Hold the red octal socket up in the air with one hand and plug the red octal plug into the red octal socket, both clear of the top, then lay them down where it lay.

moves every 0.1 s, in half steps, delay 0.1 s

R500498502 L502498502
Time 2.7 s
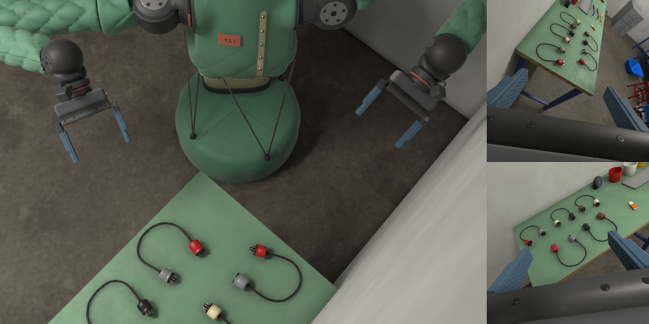C568 R428797374537547420409503459110e313827478 L582795388439550439421465551110e685767527

R502494502 L502496502
R502486502e500492494 L500488502e500488494
R500478502e500480498 L500478504e500476494
R500468504e500470498 L502468504e500466494
R502460504e500464496 L502460504e500460494
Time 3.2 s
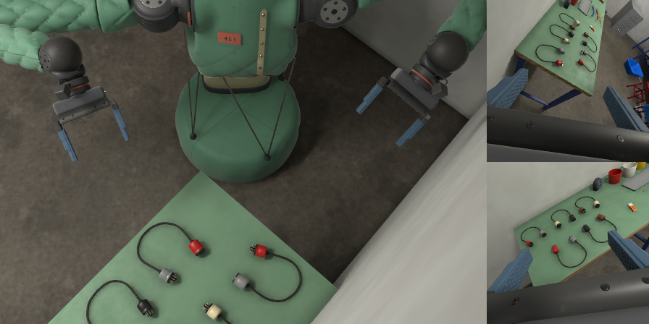C568 R428793374537547420409503459110e313825478 L582792388439551439421465551110e685764527

R502450502e501462490 L500454502e498456494
R500446502e503466484 L500448502e498456494
R500454502e503466488 L502454502e500460494
R502460502e500462494 L502456502e500458494
R502456502e500460496 L500458502e500458494
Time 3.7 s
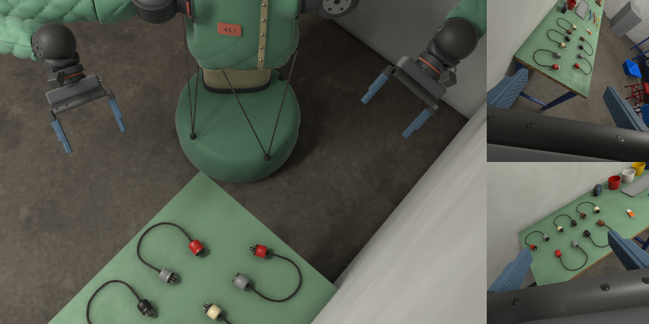C568 R428781374537547420409503459110e313814477 L582780388439551439421465551110e685754527

R500458502e500464494 L500458502e501460492
R500460504e500466496 L502462502e500462494
R502464502e500466494 L502462502e500462494
R502460502e500466494 L502462504e500462494
R500458502e501464492 L500458504e500460494
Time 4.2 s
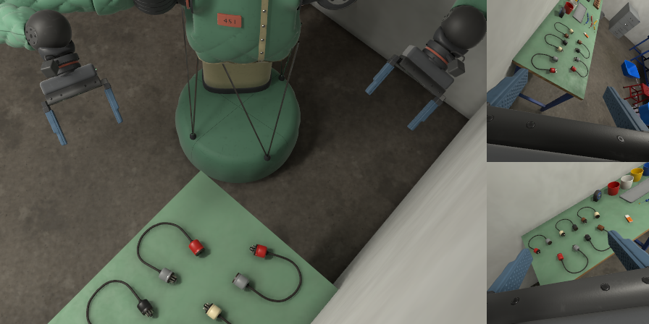C568 R428771374537547420409503459110e313804477 L582769388439551439421465551110e685743527

R500458504e500464494 L500460502e501460492
R500460504e500464494 L502462502e501460492
R502458502e500462494 L502458502e500458494
R502460502e500462494 L502458504e500458494
R500458502e500462496 L500460504e500456494
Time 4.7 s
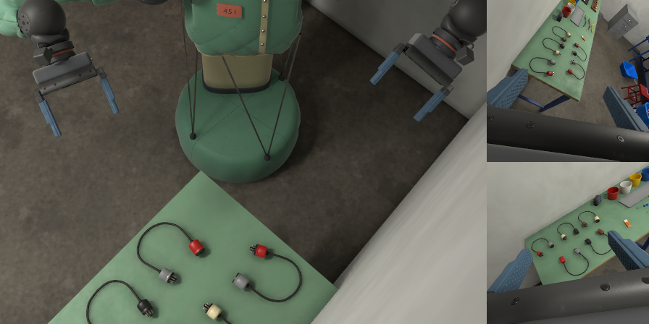C568 R428760374537547420409503459110e313793477 L582758388439551439421465551110e685733527

R500456502e500462494 L500456504e501456492
R502452504e501458492 L502454502e499454492
R502458504e500460496 L502458502e501456492
R500456502e500460494 L502456502e501456492
R500456502e500460494 L502456504e500454494
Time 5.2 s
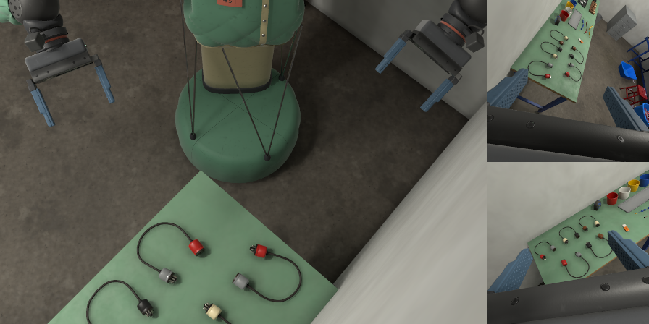C568 R428748374537547420409503459110e313782477 L582747388439551439421465551110e685721527

R502456504e500460496 L500460504e498454494
R502464504e500460500 L500464502e501458492
R500472502e500466502 L502472502e501464490
R500484502e500480498 L502484504e501478492
hold
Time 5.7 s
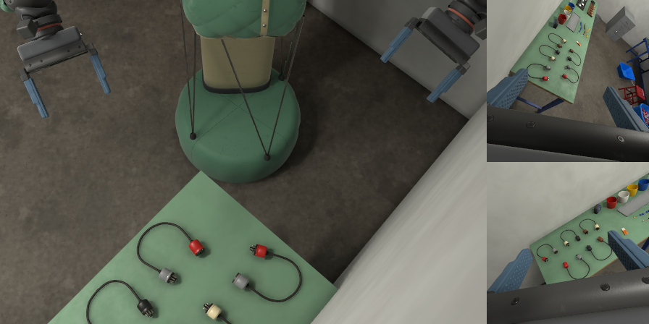C568 R428739374537547420409503459110e313770478 L582738388439551439421465551110e685710527

hold
hold
hold
hold
hold
L502502502500502500500
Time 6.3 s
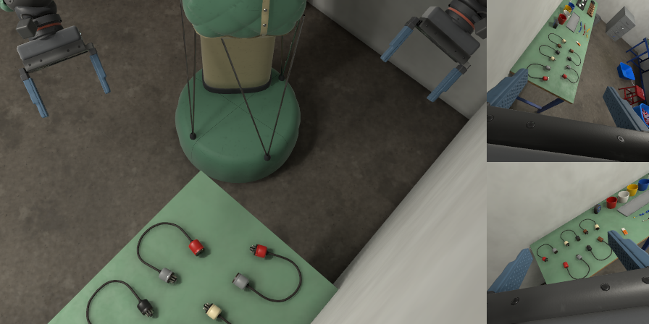C568 R428739374537547420409503459110e313769478 L582738388439551439421465551110e685709527

L502510498498504500500
R502496502 L502520496498506500500
L502528494498508500500
L503538492496510500500e519528469
L503546492496512500500
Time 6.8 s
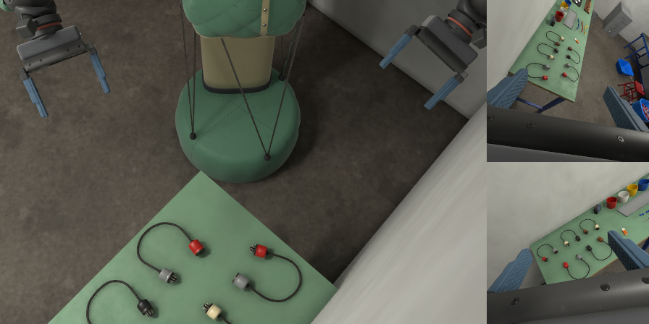C568 R428739374537547420409503459110e313769478 L582745386435550442425467557110e689716522

L500552494496512502500
L499560492494514502500e529558458
L499564492494514502500e526562456
L498572494494516502500e527572458
L498574498492516501500e527582464
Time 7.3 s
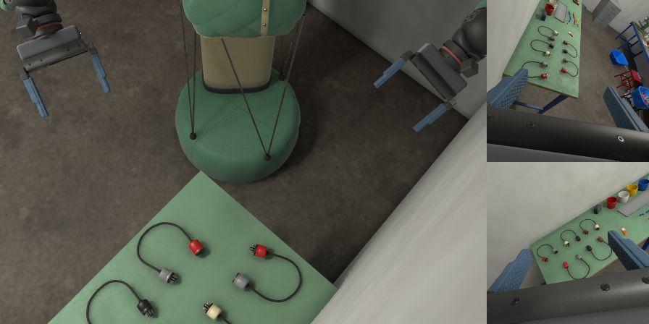C568 R428739374537547420409503459110e313769478 L581763383427546450434469568110e697734513

L496576500490514503500e523586466
L494580504490514503500e521590470
L491582507490514503500e518594475
L489582509490514503500e514598477
L489578511488512505500e507596483
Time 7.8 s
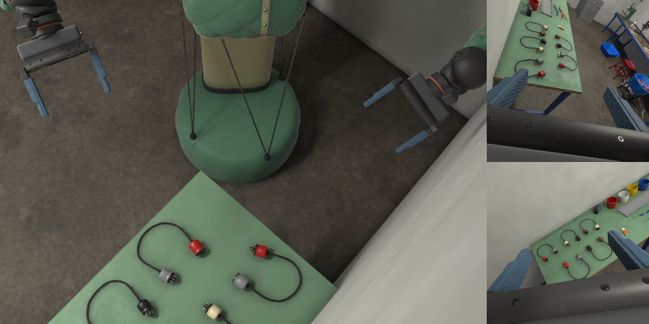C568 R428739374537547420409503459110e313769479 L579783383420539455444474578110e702754507

L489578515488512505500e507594493
Re501502492 L488574521490510505500e502594500
L488570523490508505500e498590504
L488564523488508505500
L488562525490506505500
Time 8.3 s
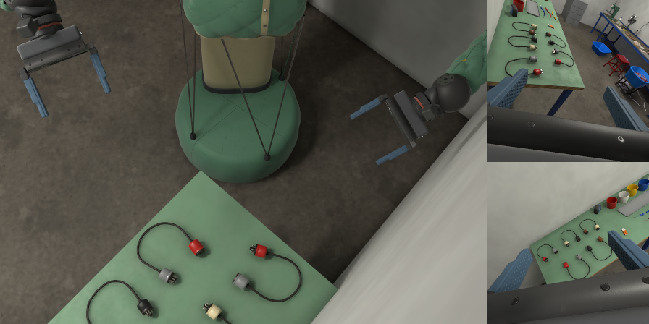C568 R428739374537547420409503459110e313769478 L575804386414530460453481586110e703780505

L488552523492504503500e491568511
L488544521492504503500e491556511
L491536517492502503500e489556511
L493532515494502502500e491550511
L493524513494502502500e493536507
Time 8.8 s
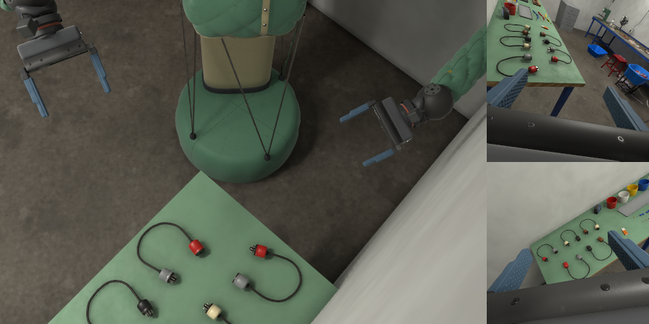C568 R428739374537547420409503459110e313769479 L572819391411523461457487589110e700801511

L495516512e494528505
L497510510e496518502
Le498508498
hold
hold
hold
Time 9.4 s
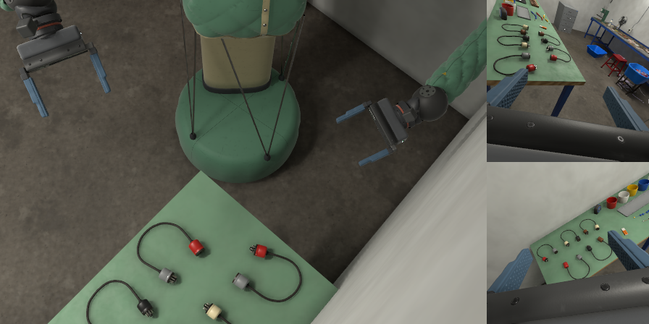C568 R428739374537547420409503459110e313769479 L571822392411522461457488590110e699805512

hold
hold
hold
L502494506
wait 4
Le490540505
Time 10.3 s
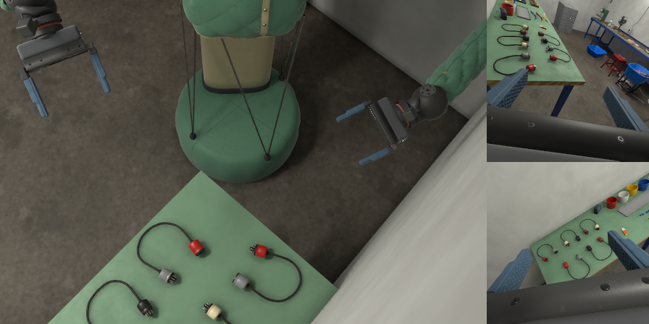C568 R428739374537547420409503459110e313769479 L571821393411522461457488590110e699804512

Le481566511
Le481566511
Le479562506
Le477566506
Le473568506
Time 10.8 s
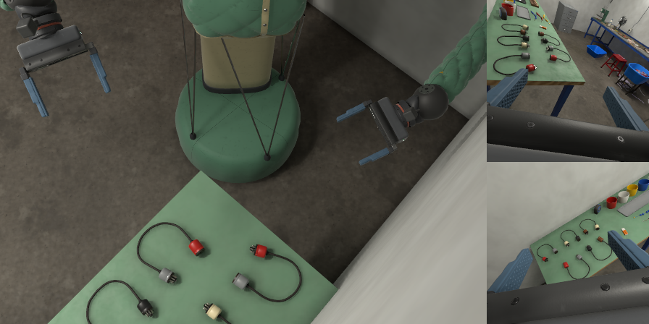C568 R428739374537547420409503459110e313769479 L571821393411522460457488590110e694821516

Le469572506
Le468572503
Le464576501
Le460574499
Le456574498
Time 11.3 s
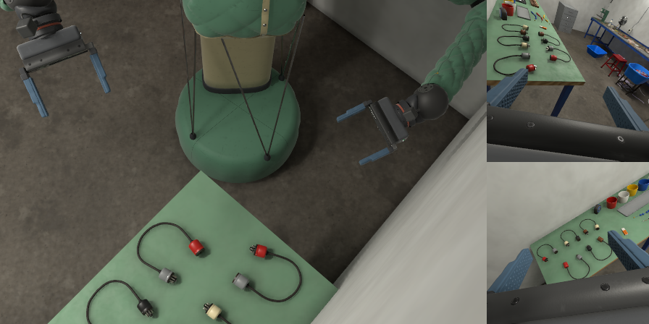C568 R428739374537547420409503459110e313769479 L571821393411522460457488590110e687837518

Le452576496
Le448576494
Le446574492
Le443574489
Le441570487
